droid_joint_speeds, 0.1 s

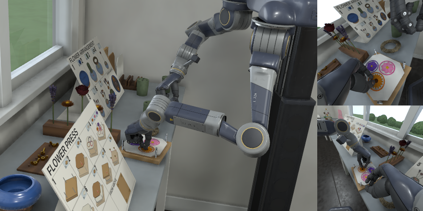R joints 67 63 -124 126 31 -39 66, 323 -35 136, -18 43 -88, 92 39 0, 3, tips 15 38 124, 24 56 125, 6 55 125, -10 40 66, -22 39 60. L joints 64 33 -90 92 60 -61 -22, 423 88 41, -19 -18 -97, -68 73 0, 0, tips 15 -38 124, 16 -55 126, 6 -43 74, -10 -40 66, -22 -39 60. Torso joints 647. Base. Camera 534 1426 730, -10 -92 -37, -99 8 9

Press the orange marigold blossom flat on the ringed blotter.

[0.00, 0.00, 0.00, 0.00, 0.01, 0.00, 0.00, 0.98, 0.000, 0.000, 0.000, 0.000, 0.000, 0.000, 0.000, 0.000, 0.000, 0.000, 0.000, 0.000, 0.000, 0.000, 0.000, -0.02, 0.01, 0.02, -0.01, 0.01, 0.00, 0.00, 1.00, 0.000, 0.000, 0.000, 0.000, 0.000, 0.000, 0.000, 0.000, 0.000, 0.000, 0.000, 0.000, 0.000, 0.000, 0.000, 0.000, 0.000, 0.000, 0.00]
